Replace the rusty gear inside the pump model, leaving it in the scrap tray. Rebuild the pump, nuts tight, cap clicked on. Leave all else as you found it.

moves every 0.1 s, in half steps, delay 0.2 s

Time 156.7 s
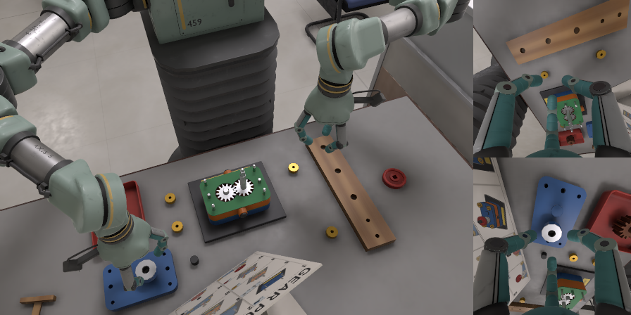C553 R445672315500600499495501600056t500464647i531518646m469518647e392597359 L540654374500600500548500412037t500527647i523487647m478487647e596597417

R500538500500502500500
R500526502t500504500i497499500m504498500
R500512502t500512500i490495500m510494500
Rt500512500m510494500
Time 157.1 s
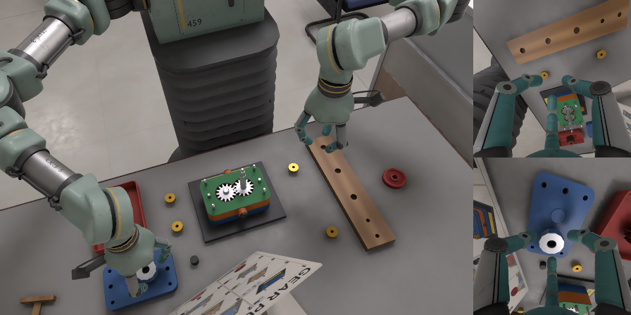C553 R445682314500600500496500600056t500464647i531518646m469518647e393603359 L540654374500600500548500412037t500527647i523487647m478487647e596597417

Rt500502500i496498500m501500500
R499498504t500509496i490494496m511494495
Rt500521489i475485485m527485484
Rt500530484i466480477m535480476
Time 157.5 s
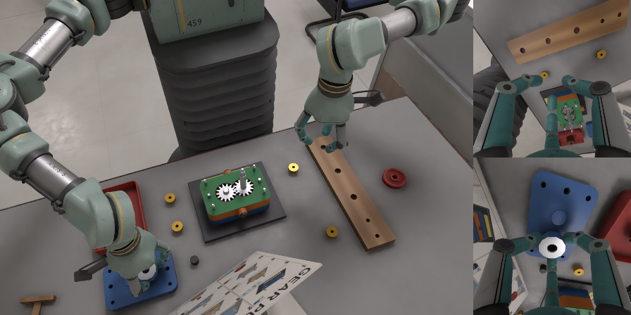C553 R445684314500600500497500600040t500472647i524514647m476514647e393604359 L540654374500600500548500412037t500527647i523487647m478487647e596597417

Rt500531482i465479474m537479473
R501492504
R501480504t500530483
R500464502
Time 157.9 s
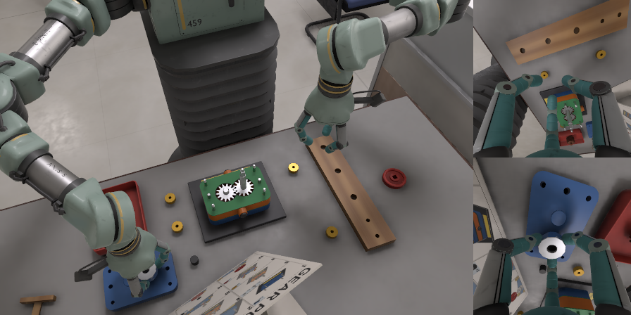C553 R444684314500600500497500600036t500474645i522513645m478513645e393604359 L540654374500600500548500412037t500527647i523487647m478487647e596597417

R500452500m535478474
R500452502
R503462504
R503476504
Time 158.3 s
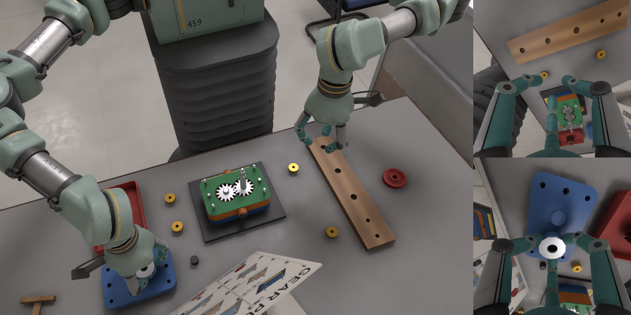C553 R444680314500600500497500600035t500474645i522513645m478513645e392602359 L540654374500600500548500412037t500527647i523487647m478487647e596597417

hold
hold
hold
R501472504
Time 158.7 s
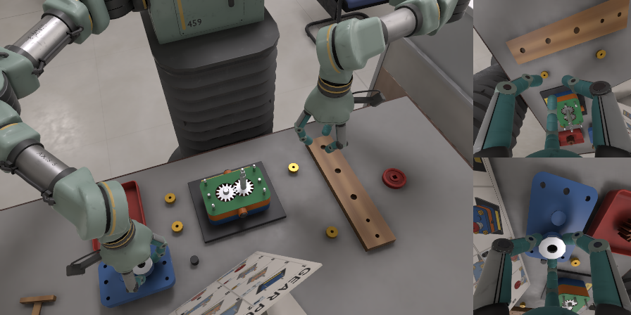C553 R444676314500600500497500600035t500474645i522513645m478513645e392600359 L540654374500600500548500412037t500527647i523487647m478487647e596597417

R503450506
R519424519
R541410538
R562406557498500502500e526442498
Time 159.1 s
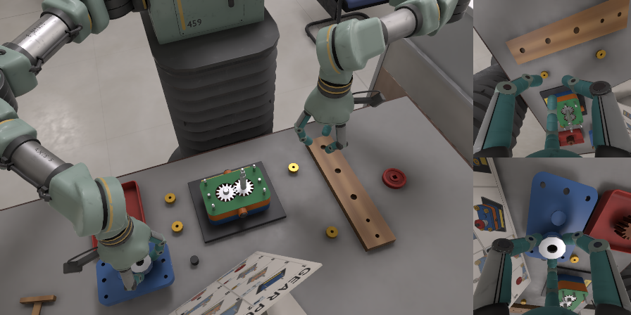C553 R445672315500600500497500600035t500474645i522513645m478513645e391598359 L540654374500600500548500412037t500527647i523487647m478487647e596597417

R576410569e536444496
R583418576e547452492
R588424579500500502500e553460491
R588430581e560458492
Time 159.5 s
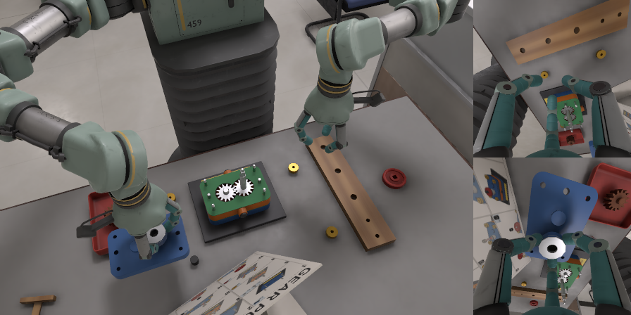C553 R456657324500600499497501600035t500474645i522513645m478513645e394589359 L540654374500600500548500412037t500527647i523487647m478487647e596597417

R591440584500498502500
R593460586
R598480589500500502500
R593498588
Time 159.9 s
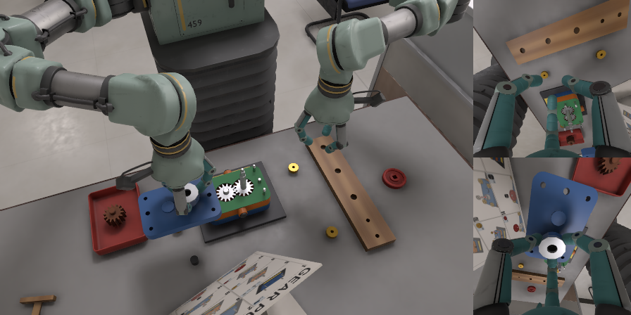C553 R473645339499600499497501600035t500474645i522513645m478513645e404581358 L540654374500600500548500412037t500527647i523487647m478487647e596597417

R588504583500500502500t500530484m535477474
R574508569
R558510555
R534516535
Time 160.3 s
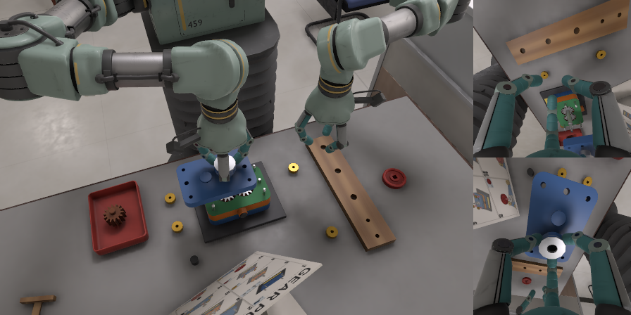C553 R490646354498600499497501600035t500474645i522513645m478513645e419580356 L540654374500600500548500412037t500527647i523487647m478487647e596597417

R515520518
R503514506
hold
R498494502
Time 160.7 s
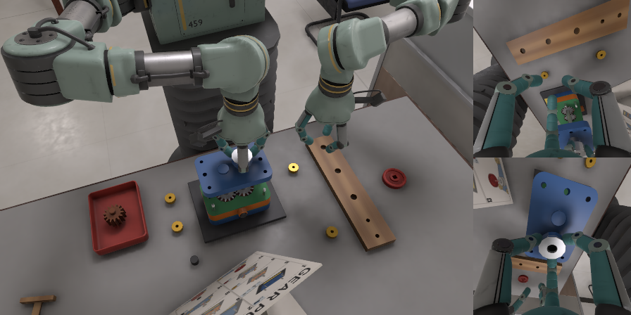C553 R496650360498600500497500600035t500474645i522513645m478513645e428583355 L540654374500600500548500412037t500527647i523487647m478487647e596597417

hold
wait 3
R496494501
hold
hold
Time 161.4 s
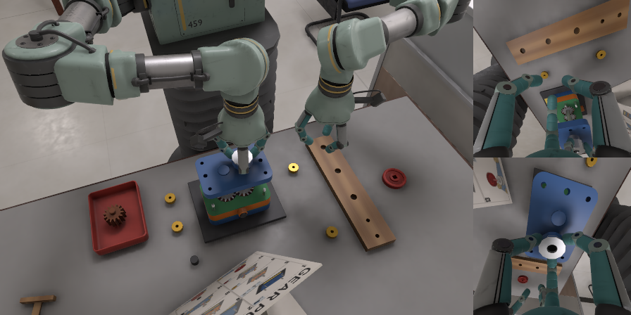C553 R497651360498600500496500600035t500474645i522513645m478513645e428583355 L540654374500600500548500412037t500527647i523487647m478487647e596597417

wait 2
R498496502500498502500
R498500502503498504500
R498502502
R498504502
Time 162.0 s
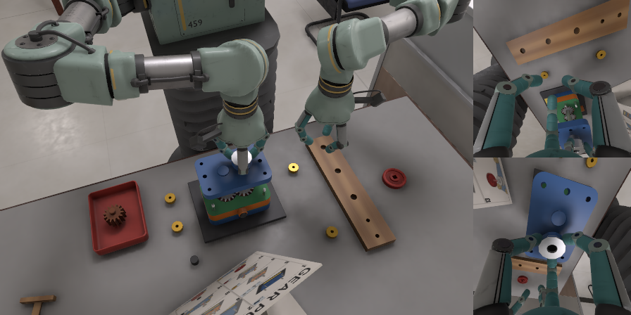C553 R496651360498600500496500600035t500474645i522513645m478513645e428584355 L540654374500600500548500412037t500527647i523487647m478487647e596597417

R498506502i466478474
R498508502
R498506502
R498506502
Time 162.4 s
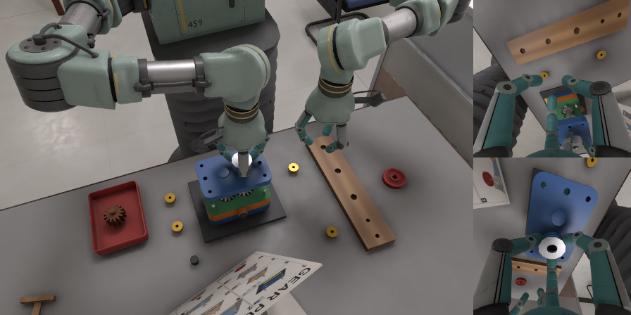C553 R496653360497600501496499600035t500474645i522513645m478513645e428585355 L540654374500600500548500412037t500527647i523487647m478487647e596597417

R498504502
R498506502
R498506502
R498506502
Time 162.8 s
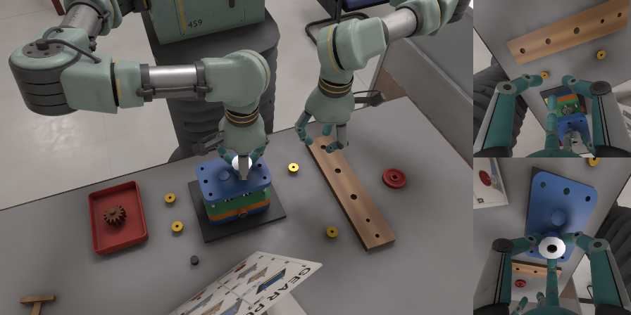C553 R496655360497600501496499600035t500474645i522513645m478512645e429586355 L540654374500600500548500412037t500527647i523487647m478487647e596597417

R498506502
R498506502
R498506502
R498506502
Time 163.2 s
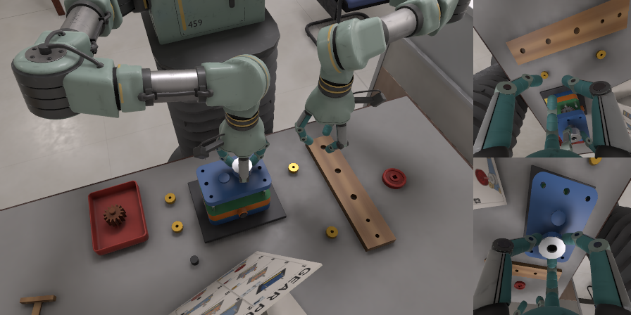C553 R496658360497600501496499600035t500474645i522513645m478512645e429588354 L540654374500600500548500412037t500527647i523487647m478487647e596597417

R498504502
R498506502
R498506502
R498506502
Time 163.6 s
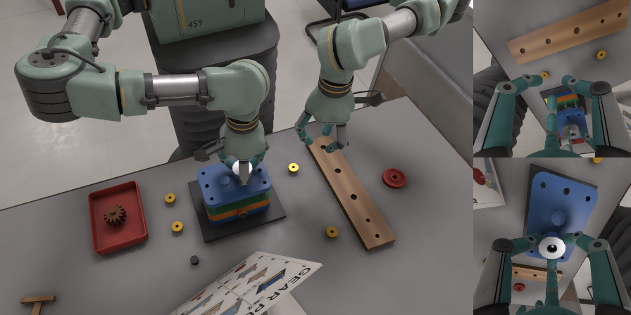C553 R496660360497600501496499600035t500474645i522513645m478513645e429590354 L540654374500600500548500412037t500527647i523487647m478487647e596597417

R498506502
R498506500
R498506500
R498506502
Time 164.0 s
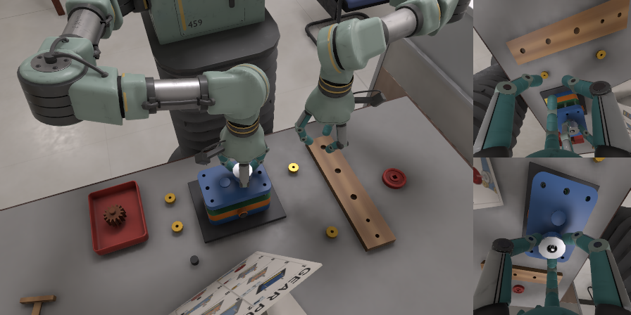C553 R496663360497600501496499600035t500474645i522513645m478513645e429591354 L540654374500600500548500412037t500527647i523487647m478487647e596597417

R498506502
R498506502
R498506502
R498506502t500530484m534477475
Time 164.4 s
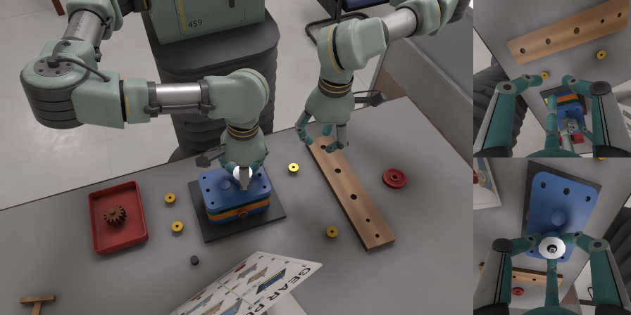C553 R496665360497600501496499600035t500474645i522513645m478513645e429593354 L540654374500600500548500412037t500527647i523487647m478487647e596597417

R498506502
R498506502
R498506502
R498504500
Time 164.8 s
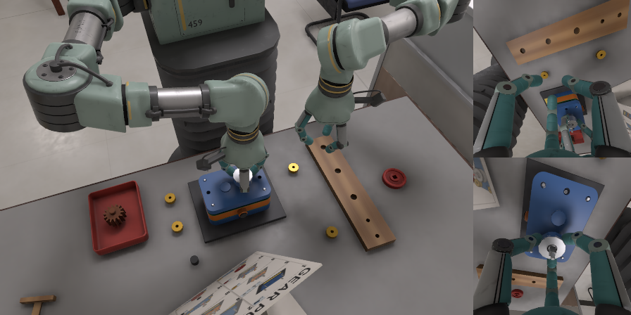C553 R496667360497600501496499600035t500474645i522513645m478512645e429594354 L540654374500600500548500412037t500527647i523487647m478487647e596597417

R498500500
hold
hold
R498500500t500516493i481487489m519487490 L491514506
Rt500501500i499500500m501500500 L482534511
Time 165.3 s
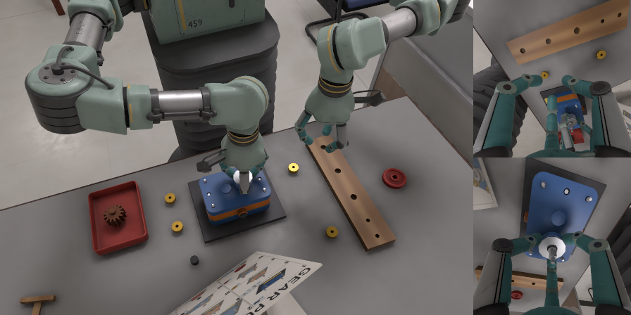C553 R496669360497600501496499600035t500474645i522513645m478512645e429596354 L540654374500600500548500412037t500527647i523487647m478487647e596597417

Rt500499500i501501500m499501500 L467562520
Rt500497500i502501500m498501500 L458578525
Rt500496500i502501500m498501500 L456584525
R498500502500498500500t500493500i505502500m495502500 L459576525
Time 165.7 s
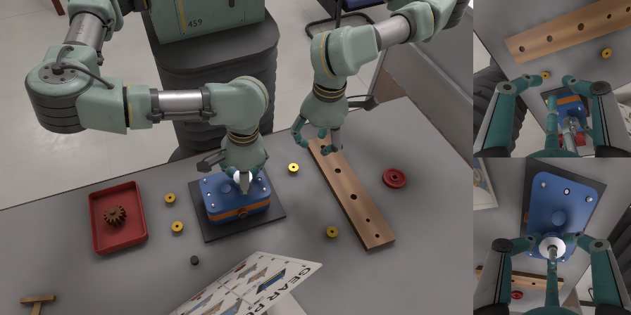C553 R496669360497600501496499600039t500473646i524515646m476514646e429596354 L538660376500600500548500412037t500527647i523487647m478487647e595601415

Ri506503501m493503501 L469560519
R499496504500500500500t500496501m495503501 L476542516
R499480504 L487522510
R496458503500502500500t500502501i497498500m504498500
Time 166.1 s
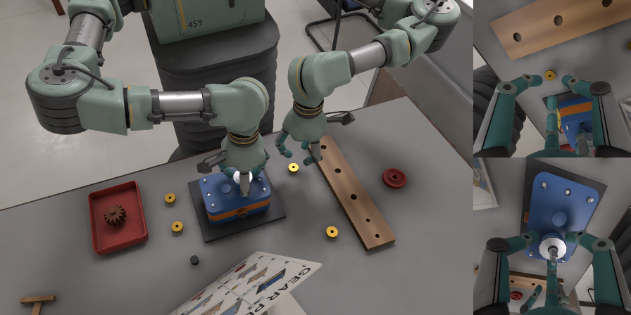C553 R496669359497600501495499600050t500466646i528517646m472516646e430596354 L530675380500600500548500412037t500527647i523487647m478487647e592612413

R488430498500508500500t500504500 L498498502
R472414488500520500500t500505500i496497500
R432430471498550498500t500505500i496497500m504498500
R395466454498580498500t500505500i496498500m504498500
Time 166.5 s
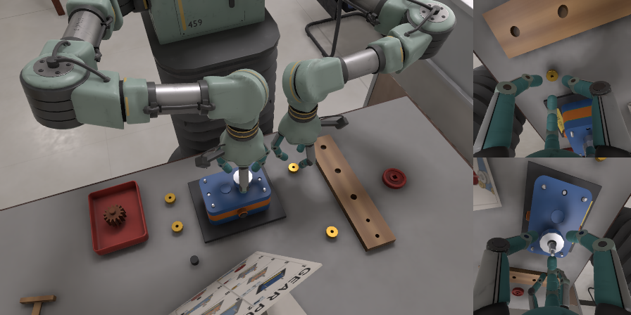C553 R496663359497600501497499600050t500467647i528517646m472516647e429592354 L529678381500600500548500412037t500527647i523487647m478487647e591614412

R372516446497596496500t500504499i496497499m505497499
R372552446498596498500t500514495i483490493m518490493
R385572452498586498500t500505499i494496498m506496498
R404574459498574498500t500512495i485492493m514492493
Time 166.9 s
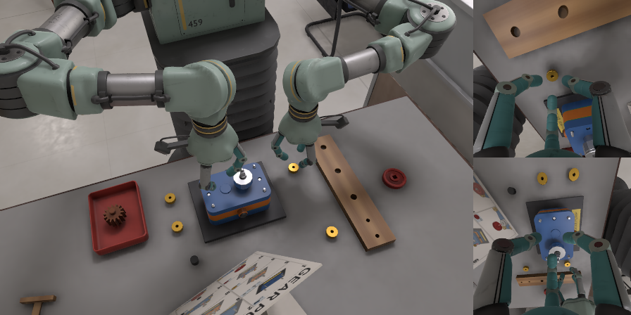C553 R480655352498600500539500592039t500473646i524514646m476514646e411589355 L529678381500600500548500412037t500527647i523487647m478487647e591614412

R428572469498556498500t500493503i508505504m491505504
R450566480500540500500
R470556489500524500500
R483542495500514500500
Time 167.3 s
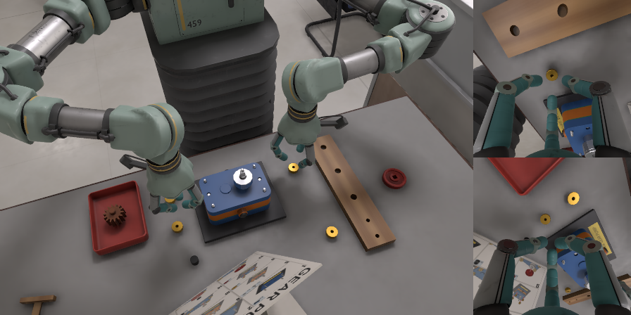C553 R461669344500600500578500563014t500483643i512507642m488507642e393600359 L529678381500600500548500412037t500527647i523487647m478487647e591614412

R494522499
R498506500
hold
hold
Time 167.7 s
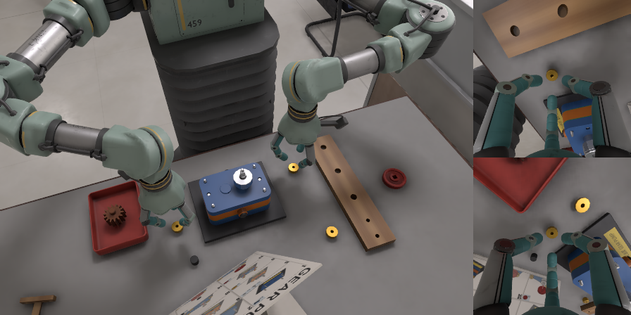C553 R457678342500600500585500553036t500474647i522513647m477513647e390606360 L529678381500600500548500412037t500527647i523487647m478487647e591614412

hold
hold
R503498504
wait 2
R500496502
hold
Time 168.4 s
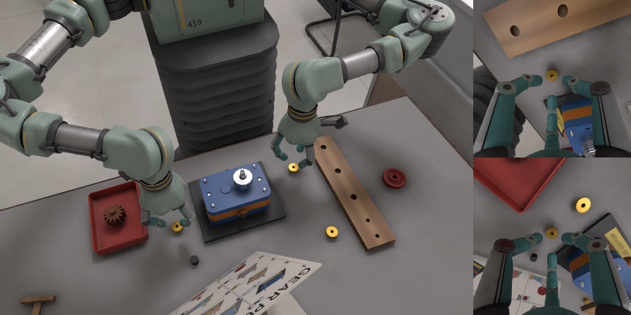C553 R457678342500600500585500553036t500474647i522513647m477513647e390606360 L529678381500600500548500412037t500527647i523487647m478487647e591614412

hold
R500516502 L498518502
R500536502498500500500 L498538502
R500550502 L498552502
R500548502 L500550502
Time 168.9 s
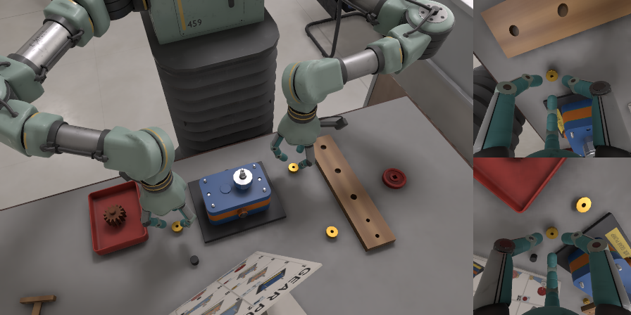C553 R457680342500600500585500553036t500474647i522513647m477513647e390606360 L529680381500600500548500412037t500527647i523487647m478487647e591615412

R500538502 L501540504
R500526502t500504500i496498500m504498500 L501528504500500500500t500496500i497502500m504502500
R500512502t500505500m505497500 L498514502t500495500i496502500m505502500
R500504502t500505500i495497500 Lt500495500i496502500m505502500
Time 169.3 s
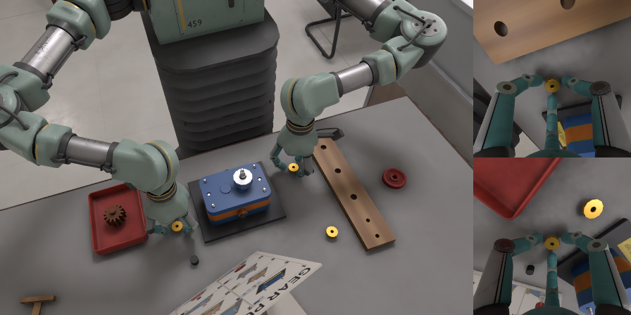C553 R457689342500600500585500553036t500474647i522513647m477513647e391612360 L528689381500600500548500412036t500526647i523487647m478487647e590621413

Ri498499500 Lt500495500i496502500m504502500
Rt500505498i494496497m506497497 Lt500499500i499501500m501501500
Rt500503500i498498500m502499500 Lt500495498i494504497m507504497
Rt500505498i493496497m507496497 Lt500490496i488507494m513508494
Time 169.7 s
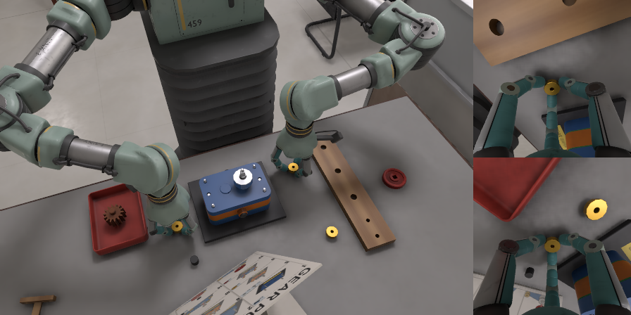C553 R457690342500600500585500553026t500479647i518511647m482510647e391613360 L528690381500600500548500413025t500520647i518489647m483490647e590622413

Rt500510495i487493493m513492493 Lt500492496i490506495m511506494
R500494502t500514493i481489489m519489489 L500494502t500491496i489506495m511507494
R500480502m517490490 L500482502t500491496i488507494m512507494
R500466502i483490491e500478498 L500466502i487507494m512507494
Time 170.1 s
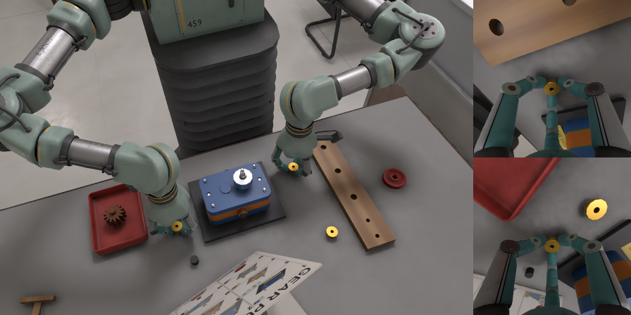C553 R457690342500600500585500553021t500482646i516510646m484509646e391613360 L528690381500600500548500413021t500519646i517491646m485491646e590622413

R500458502i484490491e500472498 L500458502t500490496
R500460502e500476498 L501460504m513507493
R501474504e502486498 L500474502
Lt500490495i486508493
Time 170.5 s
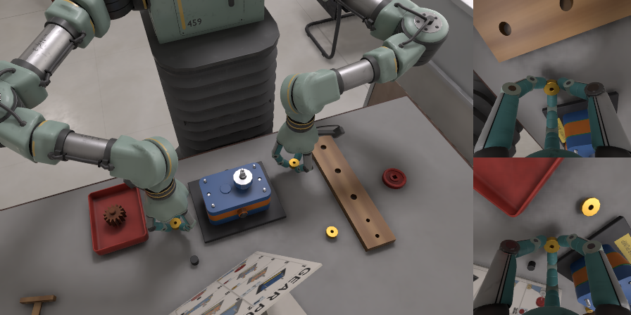C553 R457685342500600499585500553020t500482646i515509645m485509645e391610360 L528685381500600500548500413021t500518646i517491646m485491646e590619413

R500494502 L500494502t500489495m514508492
hold
Li485509492m515508492
R500494502 L498496502
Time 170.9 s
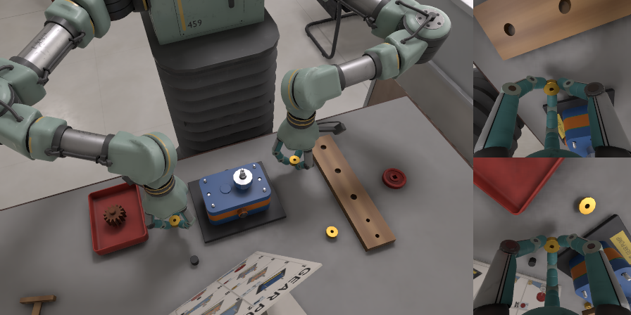C553 R457683342500600500585500553020t500482646i515509645m485509645e391608360 L528683381500600500548500413020t500518646i517491646m485491646e591617412

R505480503500496500500 L490486500500496500500t500488494i484509491m516508491
R511460504500490500500 L479470493500490500500
R530436507500474500500 L461448486500482500500m516509491
R551420512500458500500 L446430478500474500500t500488494m517509490
R571420515500440500500 L427416473500466500500i483510490
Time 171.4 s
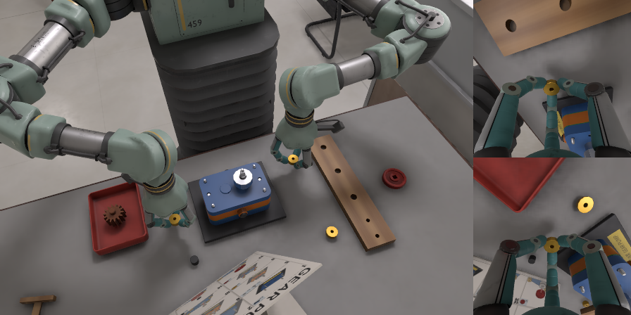C553 R458680342500600500583500555020t500482646i515509645m485509645e391606359 L527681380500600500551500414020t500518646i516490646m485491646e589616411

R580434515500430500500 L416412469498460500500
R578462516500432500500 L414426467498460500500
R567486515500440500500 L420450470500462500500
R547508513500460500500i485489491m516490491 L444490481500474500500
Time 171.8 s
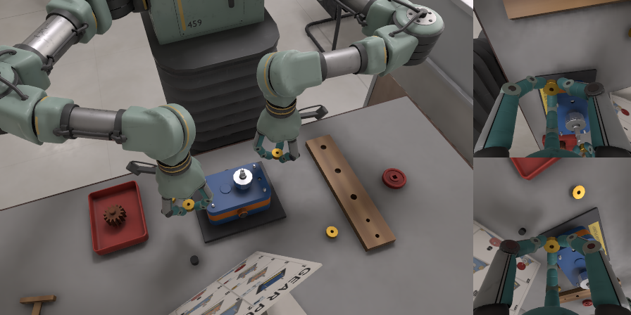C553 R469667344500600500560500580020t500482646i515509645m485509645e400597356 L515667375500600500567500426020t500518645i516490645m485491646e579610402

R528516508500476500500 L468524491500486500500
R511514504 L490540500
L498534500498498502500
L500518502
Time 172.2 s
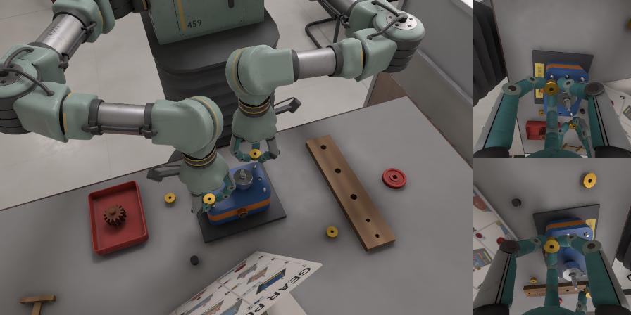C553 R479667346500600500534500594020t500482646i515509645m485509645e410596355 L503663371500600500579500439020t500518645i516490645m485491646e568609395

hold
hold
hold
R503502504 L502500502
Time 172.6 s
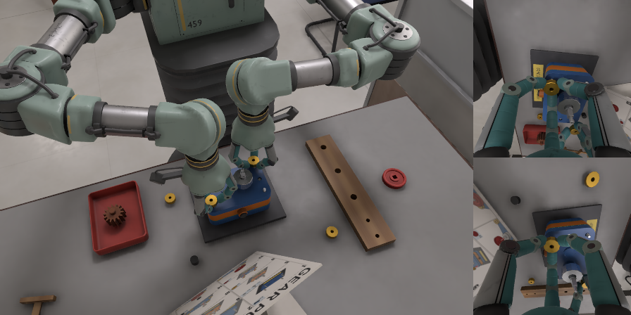C553 R479668346500600500533500594020t500482646i516509645m485509645e410596354 L503668371500600500580500440020t500518645i516490645m485491646e568613396

R503506504 L504504501500500498500
R503508504 L504506501
R500506502 L502506502
R500504502 L500506502
R500504502t500514493m515489491 L498506502i483511490m518508490
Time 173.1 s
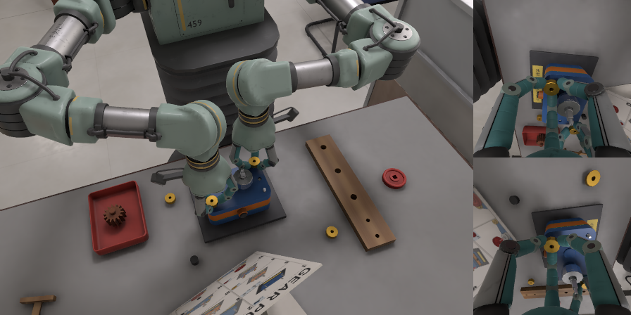C553 R479669346500600500533500594020t500482646i516509645m485509645e411597354 L503669371500600500580499440020t500518645i516490645m485491646e568613396

hold
R500500502500508498500 L500500502500508500500
R500498502500546498500 L500498502500548500500
R500498502500590500500 L500498502500590500500
